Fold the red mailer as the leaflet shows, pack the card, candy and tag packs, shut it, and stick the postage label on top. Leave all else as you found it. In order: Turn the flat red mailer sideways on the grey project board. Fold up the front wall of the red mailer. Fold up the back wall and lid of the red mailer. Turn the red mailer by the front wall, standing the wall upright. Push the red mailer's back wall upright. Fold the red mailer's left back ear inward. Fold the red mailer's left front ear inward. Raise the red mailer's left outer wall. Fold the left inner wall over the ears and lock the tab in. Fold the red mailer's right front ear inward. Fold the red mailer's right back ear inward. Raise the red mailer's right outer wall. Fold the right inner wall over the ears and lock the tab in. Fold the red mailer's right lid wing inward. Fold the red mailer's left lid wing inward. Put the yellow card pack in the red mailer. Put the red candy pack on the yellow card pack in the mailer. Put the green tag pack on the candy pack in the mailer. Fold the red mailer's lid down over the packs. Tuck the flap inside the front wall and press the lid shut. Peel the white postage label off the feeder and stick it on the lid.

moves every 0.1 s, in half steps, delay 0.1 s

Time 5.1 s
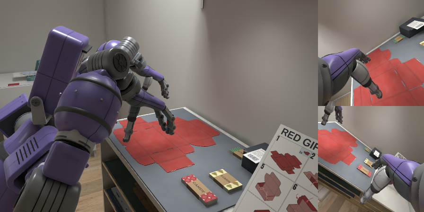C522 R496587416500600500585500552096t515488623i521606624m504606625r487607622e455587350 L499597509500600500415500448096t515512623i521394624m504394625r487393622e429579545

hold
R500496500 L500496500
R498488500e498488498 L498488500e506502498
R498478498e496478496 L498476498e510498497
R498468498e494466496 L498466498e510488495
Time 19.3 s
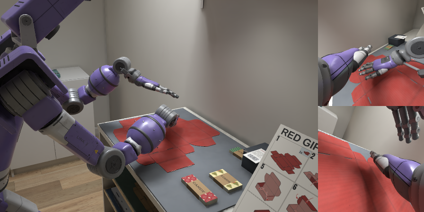C522 R515646530506595530520469593029t555604574i527642599m504653601r482645597e463624438 L498616534522592468403517482030t555396574i526356596m505347602r482355597e403619548

L429574540513494492500e399542479
L428568539516494494500e402532479
L427558533517496497500e406524479
L428550532518496498500e411514480
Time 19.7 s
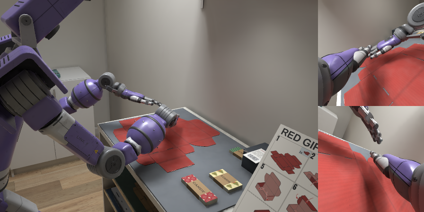C522 R515646530506595530520469593029t555604574i527642599m504653601r482645597e463624438 L481634545530593479405526480030t555396574i526356596m505347602r482355597e376630542

L431542527518498498500e418508480
L435534522518498498500e424502482
L443528518517498500500e434498485
L447522516516500502500e441494487
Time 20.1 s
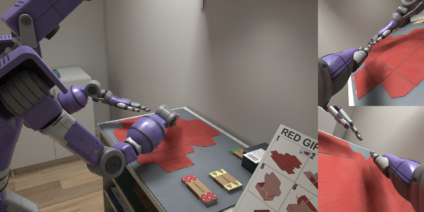C522 R515646530506595530520469593029t555604574i527642599m504653601r482645597e463624438 L468641550531594491406529482030t555396574i526356596m505347602r482355597e363631539

L456516513513502502500
L463512510512500501500
L470508508510500500500
L478506504509500501500
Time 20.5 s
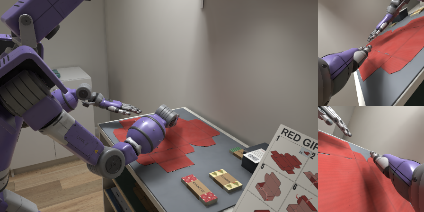C522 R515646530506595530520469593029t555604574i527642599m504653601r482645597e463624438 L458645554531595502406531485030t555396574i526356596m505347602r482355597e350629536

L488504503
Ri500501498 L496502502
hold
Ri500503497
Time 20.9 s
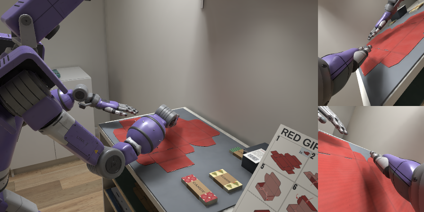C522 R515646530506595530520469593029t555604574i527641600m504653601r482645597e463624438 L455646554531595505406531486030t555396574i526356596m505347602r482355597e348629536

Ri500503496
R500502500 L500502500
R501524498i500502498e505500486 L500524497
R500552497e511500474 L498550496500502500500
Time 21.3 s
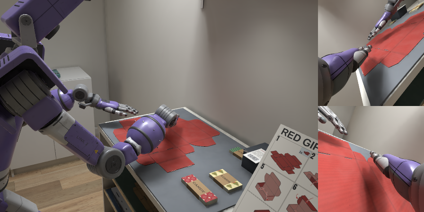C522 R515646530507595530520469593029t555604574i527642599m504653601r482645597e463624438 L455646554531595505406531486030t555396574i526356596m505347602r482355597e348629536

R498556496502498501500i500503497e513498472 L500556497
R500544497i500502497e512496479 L500544497
R501532498e511496485 L501532498
R500526500i500499500e507498490 L500526500
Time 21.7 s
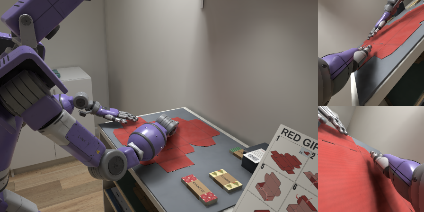C522 R515656530506595531519469593030t555604574i527644596m504653601r482645597e466624433 L455656554531595504406531487030t555396574i526356596m505347602r482355597e347630533

R500516500i500499501e504498495 L500518500
Rm500499502r500499501
Rm500499502 Li500501501
Rr500499502 Li501501502
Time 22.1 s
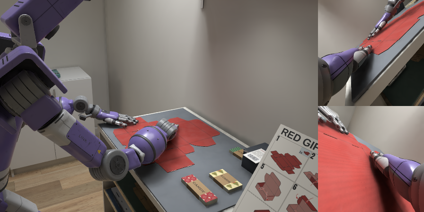C522 R515659530506595531519468593031t555604574i527644596m504655600r482645597e467623432 L455659554532595505406532487031t555396574i526356595m505345600r482354596e346630532

Ri500499502m500498503 Lm500503503
R500508493m500497503 L502506504498502503500i501502502r500501502
R503514485i500499501e505498486 L506510509498506503500m499503504
R507514473i500497503m500497503r500499501e508498476 L513512517499510504500m499503504
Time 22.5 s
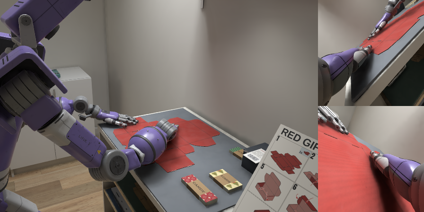C522 R515659529506594532519467593031t555604574i527645596m505655600r482646597e467623431 L456659554532594504406533488031t555396574i527356596m505345600r482354597e346629533

R508512461i500495505m500496504r500498502 L519510521499512504500i500502502m499504505r500502502
R509512450i500498501m500496505 L528510523499514504500m499504504
R510512438i500495505m500496505 L537510524498518506500i499502503
R509512430i500499500 L542508523500520507500i499502503m498505505r499502502
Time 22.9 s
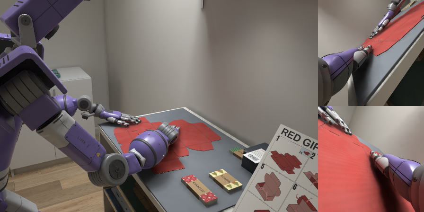C522 R516659522507594533519466592030t555604574i527643597m504654600r483645597e467624425 L459660557534594502406534496030t555396574i527356596m506345600r483354596e349627540

R503514424i500499500m500496505 L548508519500520507500m497505506e558488542
R498514417i500499499m500496505 L552508510500522507500e564494534
R495512415i500499499r499498502 L553508501497522508500r500502503
R490512421i500498499m501496504 L548508495497520508500i500503503m497505506
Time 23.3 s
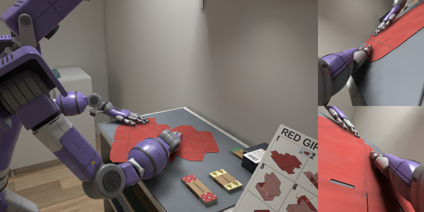C522 R517660508507594533519466592031t555604574i527644597m503655600r483645597e466625412 L469660561534594498407534511030t555396574i526356596m505345600r482355597e359624549

R488512435i500499499 L540508492500516507500m497506507
R490510459i500499499m501495505 L525508493i501503503m496506506r501504503
R495510479i500502496m502493507 L511510495500504507500m496506506r501504504
Ri500499501m502493508r499497504 Lr501502502
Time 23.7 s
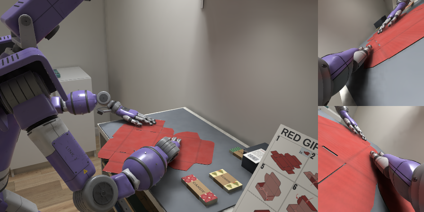C522 R515660495507594533519467592031t555604574i527644594m503656599r482646596e463625400 L477659559533594493408534521029t555396574i526357597m505346602r482355598e369624552

R500508497i500500501 Lr501501501
R500508497i500501501r500496505 Li502502502
R495510486i500499503m502492509 L508510496501502508500
R489514470m502492509r500496505 L519510491501506508500r501501501
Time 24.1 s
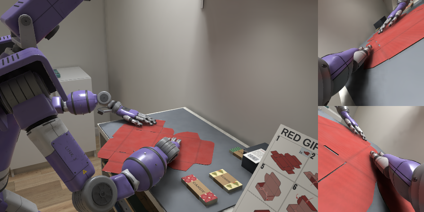C522 R515660495507594533519467592032t555604574i527645594m504655599r482646596e463625400 L477659559534594493409534522029t555396574i526357597m504347602r482356598e369624552

R482514457m502491510r500495505 L527510487501510508500
R477514449 L530510482500514507500r501501501
R471514445i500498503m502490510 L534510477500516507500i502502503
R464514440i500497503m502490510 L534510473501516508500
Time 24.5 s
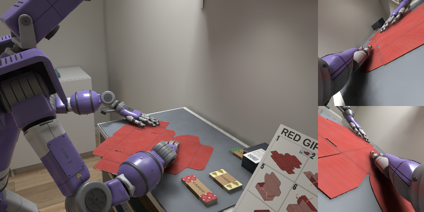C522 R512660487507594533519466592031t555604574i527645595m504655600r482645597e459624392 L482659557533594491410534528029t555396574i526357597m504347602r482356598e375624552

R457514437m503490511 L532510466501518508500i501501502r501501502
R453514439 L528510461501518508500m499505506
R448514443m503490511 L523510458503516507500i501501501m499505506r501501501
R445514446i500498503m503490510 L518510454503516507500
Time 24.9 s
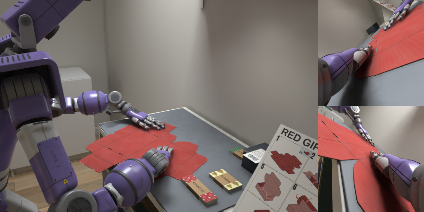C522 R503660474508594534520466592031t555604574i527644596m503655601r481645597e451620376 L489659550531594486415534540030t555396574i527356597m503346602r482355598e385624551

R445514453i500497503m504489511r502496505 L512510457501516508500m500505506
R444514458 L505512459501516508500m501505505
R447514464 L501512461503514507500m502504504
R449514471i500497504r503497504 L496512465503512507500
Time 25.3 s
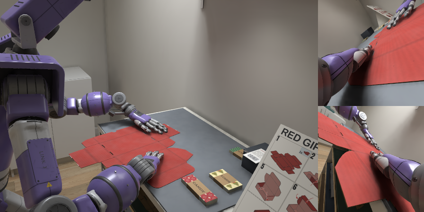C522 R493660465508594534520465592030t555604574i527643596m503654601r481645598e443615366 L491659542530594483419534548029t555396574i526357598m502347602r483356598e387624550

R455514477m505489510 L494512471504510508500i502500500m503505505
R461514482r503498503 L492510477504508508500i502500499
R474514489i500498503r503495505 L492510484m504505506
Rm506489511r503494506 Li502500499r500501501
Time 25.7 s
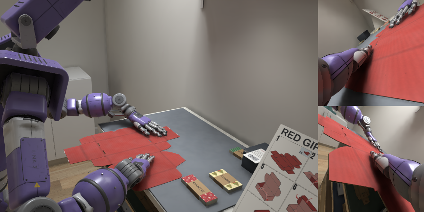C522 R486660461508594534520465591030t555604574i527643597m503653602r482645598e439613361 L491659537529594482421534551029t555396574i527357598m502347601r483355597e387625549

Rm506489511 Li502500499m504505506
Ri499495505r502498502 Li502500498m504505506
Ri499494505m506490510 Li502499497m504505506
R494498495i500496504m507490510 L487490498i502499496m505506506r499501502
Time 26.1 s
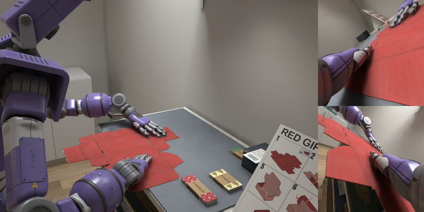C522 R485659461508594534520465591029t555604574i527643598m503653602r483644599e439612361 L490659537528594482421534551030t555396574i527357598m503346602r483355597e387625549

R492478497i500499501r502498502 L470468498i501498495
R479466515i500500499r501499501 L438466504i500498496r499500500
R465466539i500502497m502494506r499502498 L409482511i499501501m499498498r500499499
R448478559496500499500i500502497m499503498r498502497 L390496512502500504500i499502504m497496495
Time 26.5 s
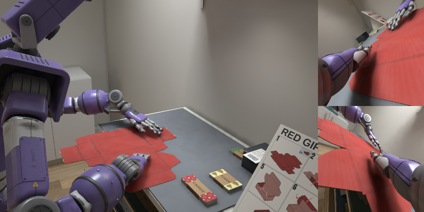C522 R483656462506595532520467593024t555604574i527641599m509645611r484642600e439612361 L484655537526595483421531552028t555396574i528355593m508352607r482356599e381623552

R438492569m496507494r498502498e462566559 L386500511m497496495
R436500572500502500500m495506494 L389500511500500503500
R436504572m497504496 L389500511500500503500r500500499
R451516554m498504495 L389502511m500499500
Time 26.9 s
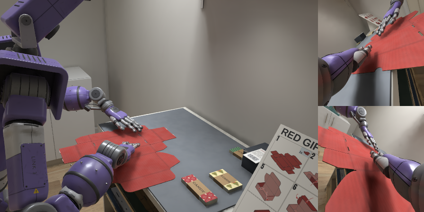C522 R471653476506595530520469593027t555604574i527643597m506650607r482645597e433624372 L460654539525596484420530552029t555396574i527357597m505347602r482355598e357618555

R473528530 L389500511500500503500r500500499
R490536510500500500500m500500499 L389500511e401442488
R496538502m500499500 L389502511502500504500e405446474
R498528499m500502498 L390502512r500500501e412454459
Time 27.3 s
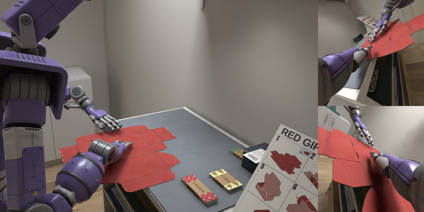C522 R464658484507595531520468593029t555604574i527643597m504652604r482645598e427630379 L433654542524596485420528552029t555396574i527357597m505346602r482355597e330604553

Ri500499501m500501499r500501499 L390504512
Ri500499502r500501499 L407524509500500503500
Ri500499502m501499501 L433548504
Rm501499501r500499501 L474552489
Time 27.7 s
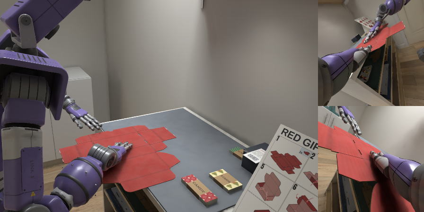C522 R464660484507594533520466592032t555604574i527645595m504656599r482647595e426629379 L413656544523596486419527553029t555396574i527357597m505346602r482355598e316600542

R501508498m501498502 L509540470
Ri500498503m501497503 L524514463
Ri500497504m501497503r501498501 L524490470
Rm501497502r501498502 L521474491500512503500
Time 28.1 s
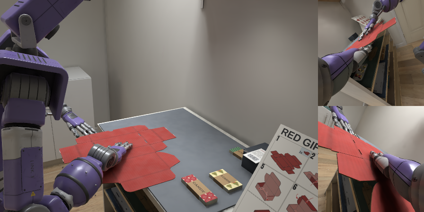C522 R464660484507594533520466592032t555604574i527645595m504656599r482647595e426629379 L413663539522596486419526553029t555396574i527357597m505346602r482355598e317602541

Rm501497501r501497503 L521464512500526503500i500499498
Rm501498500r500497503 L527458524502532504500i500498498
Ri501497504m501499499 L534460525502532504500i499497497
Rm501496503r500497503 L540462519504526505500
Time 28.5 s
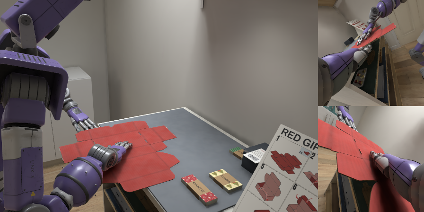C522 R464660484508594534520466592032t555604574i526646594m504656597r483646596e426629379 L418656540518597484428524565029t555396574i528358598m505346602r482355598e324600551

Ri501496505r500498502 L544462514504520505500i499498497m500501500
Ri501495506m501495506 L544462504505512506500i499498497
L545464495508504506500m500499498
Ri501494507m501495507 L550468489510500507500m499498498
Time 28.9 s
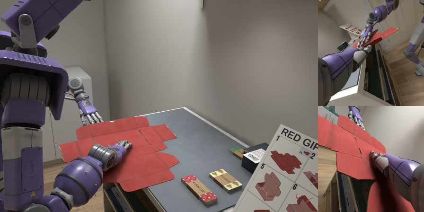C522 R464660484508594534520465592033t555604574i527647593m504656596r482646595e426629378 L426648543511598486438518576028t555396574i527357597m505349604r482355598e336597562

Rm501495507r500498503 L553472484510498507500m499496496
Ri501493508m501494508 L555476478510498510500
Ri502492509m502494508r500498504 L554480473513500512500m498493493
Ri502492509m502494507r501496506 L550492465517500514500i501500500
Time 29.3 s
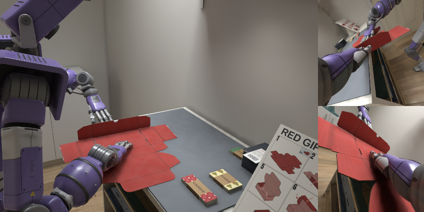C522 R464660484508594534521465591031t555604574i526645595m504655599r482645596e426629378 L436643540505600494437508577027t555396574i526356596m505353608r482355598e348599567

Rm502496505 L542508459518500513500i501501502m499494493
Rm502495506r501496504 L527510470511500508500m499496494
Rm501495506 Lm499496494
L497492510503498502500i500501500m498496494
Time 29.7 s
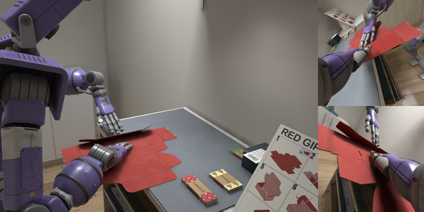C522 R465659484508594534521465591029t555604574i526642599m504653602r482643600e426629378 L444642534497600505437494578029t555396574i527356596m505348603r482355598e362606567

Ri502495505r501498501 L491472530i500501500
Rm502497504r502499500 L488454541505496504500m498497497
Ri502495504r501499500 L490446537504496505500m500498497
Rm501497503r501499499 L512454511505496506500m500498498
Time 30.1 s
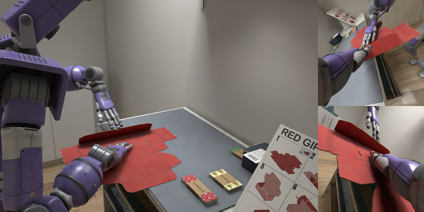C522 R465659484508594535521465591029t555604574i526642599m504653603r482643600e426629378 L442637539496600506436492577031t555396574i527357597m503344598r482355598e361602569

Ri503496503m501496504 L535476478507494507500m501501502
Rm501496504r502498499 L544514463m501504505
Ri503497503m501496504r502497501 L537550462503498502500m501504505
Rm501496504 L523570472
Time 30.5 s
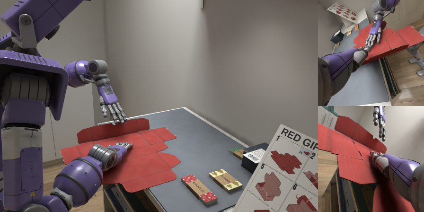C522 R465660484508594534521465591029t555604574i527642597m505654602r483644597e426629379 L447632537491599510434487574030t555396574i527357597m504344599r482355598e370603570

Rr500499501 L513570482
Ri503496504r500498502 L507556493
Ri503496505r500499501 L502546497
Rm501495505r500498503 L500528500
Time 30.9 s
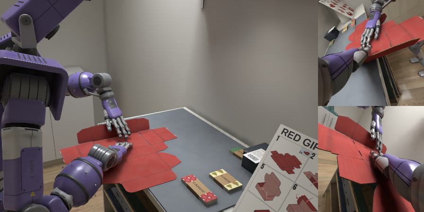C522 R464660484508594534521465591030t555604574i527643597m504654601r483643596e426629379 L451647533490599510434486574030t555396574i527357597m505346601r482355598e372610565

Rr500499502
Rm502495506r500498503 Lm499503504
Rm502494506
R497510498m502494506r501498504 Lt501500500m499504504
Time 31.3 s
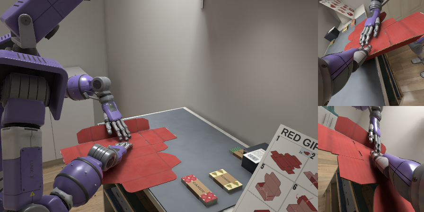C522 R464660484508594534521465591030t555604574i527643597m504654601r483644597e426629379 L451648533493599509433489574030t555396574i527357597m505344599r482355598e371611565

R497492490i503496504m502495506 L499510502m499504504
R497468480m502494507r501497504 L499512502m499504505
R499466450492496501500i501498502r500500501 Lm499503505
R499480416494494501500i498502498m499501499r499503497 Lt501500500
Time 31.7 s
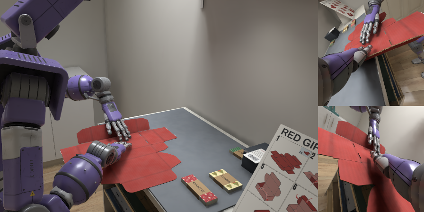C522 R464655481507595532521468592025t555604574i529639601m506649607r483642601e427628377 L451649533493599508434489574031t556396574i527357597m505344598r482355598e370611565

R499494396497492500500i498504496m499505495e513404393
R498496393497492500500i498503496m499505495e514384394 Lt499500500m499505506
R499498396497492500500i499502498m499503497r500499500e523366406 Lt497499500m499506506
R500498401497492500500e528360424
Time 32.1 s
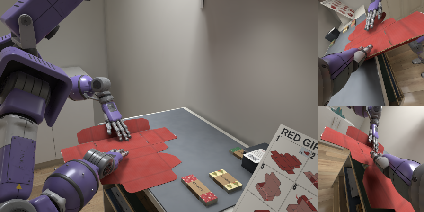C522 R463654459505595530516470594029t555604574i527643597m505653603r483643601e429610357 L451649533494599508434490574032t557397574i527357597m504343598r482355598e370611565

R500500404497494500500r500499500e515372444 Lt499499500m499507507
R500500404497494500500r499505494e479402460 Lr500499499
R500500401497494500500m500500499e429448476
R502500395497494500500 Lt501500500m499507508r501500500
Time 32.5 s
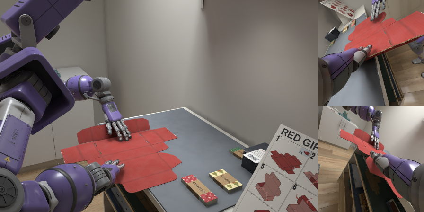C522 R463653436503596528511471595030t555604574i527644597m504653602r482642601e426582343 L451649533493599508434489574030t555396574i527357597m504344598r482354597e370611565

R499498391497494500500r500503496 L497508500t500501500r500501501
R498498390497494500500r500499500 Lt501500500m500507509
R498506397497494500500 Lt495498500m500508509
R501516402497494500500m500500501r500503495e459498505 Lt498499500m500509510
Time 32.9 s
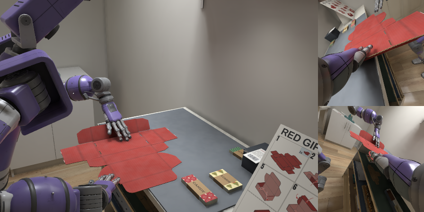C522 R462653416502596528507472596030t555604574i527644597m504654601r483640603e410581343 L451649533494599508434490574031t557397574i527357597m504344598r482355597e370611564

R507536426497496500500 L499508502t497499500m500510511
R511558461 Lt501501500
R510558503 Lm500510511
R508536543m500500499 Lm500510512
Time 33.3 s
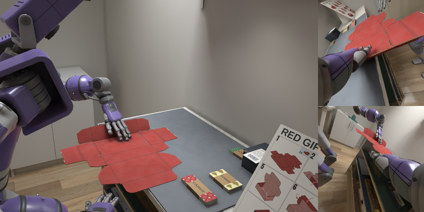C522 R464661404502596527504473596030t555604574i527644597m504654602r483642602e406584344 L451649532494599508433490574030t554396574i527357597m504345599r482355597e370611565

R507514569m500500499e544508497 Lt501500500m500511512
R506502578 Lm500512513
R505490565497500500500 Lm499511512
R504474542492500501500 Lm499511512
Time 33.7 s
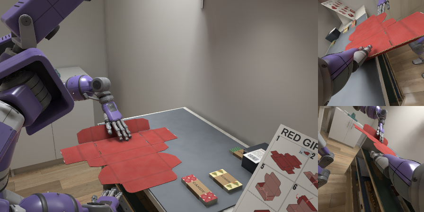C522 R465664418501597526504474596030t555604574i527644597m504653601r483642601e415587344 L451648532494600508433490574030t556396574i527357597m505345600r482355597e370611565

R503458520490496500500m500500501 Lm499512513
R508444506496488499500m500499501 Lm499513512
R513438502498484499500m500500501 Lm499514513
R515436506497482500500
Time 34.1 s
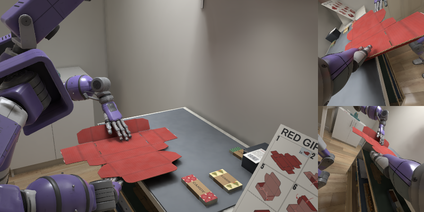C522 R466654421500598521499479598029t555604574i527644597m504652603r483642601e421581342 L451648532494600508434491574030t556396574i527357597m505346601r482355597e370611565

R514438515497482500500m500501499e533482499 Lm499512512
R514442522497482500500m500497502e542482500
R516446529497484500500i500501499m500501498e552480503
R516448539496484499500m500499500e561484507
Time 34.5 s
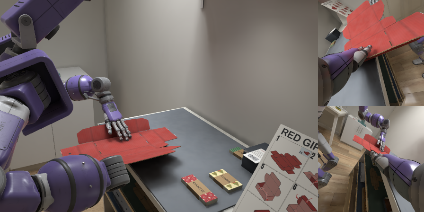C522 R470640425497598518485482597027t555604574i527643598m504649607r483642601e430576342 L451648532494600508434490574030t556396574i527357597m504346601r482355597e370611565

R515460548496486499500i499500499m500504495e571482511 Lm500513513
R511478557496486499500i499499501
R505492548496490499500i499500499
R501498526i500502497
